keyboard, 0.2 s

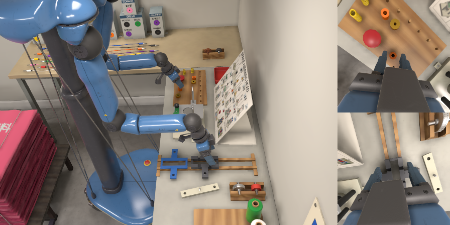R 87 1099 850, 34 94 -2, -5 0 -100, 74. L -44 1117 1388, 38 91 19, 45 0 -89, 38. Base. Camera 1175, -6 69 72, 100 9 0

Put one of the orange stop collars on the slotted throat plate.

L> f17
